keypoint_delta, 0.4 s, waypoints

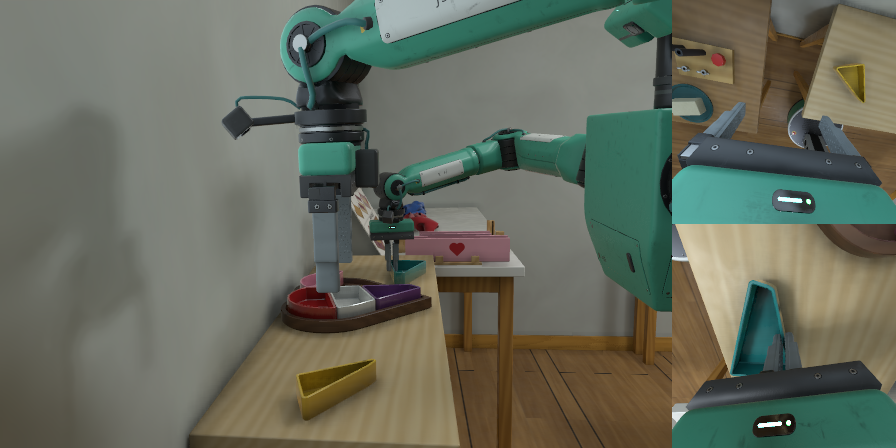R 134 344 1458, 0 100 0, -100 0 0, 5. L -4 129 562, 0 100 0, 12 0 99, 110. Base. Camera 376, -1 15 99, 100 3 0

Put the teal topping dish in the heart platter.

R500486500495500500506500500 L500500500 B500500500
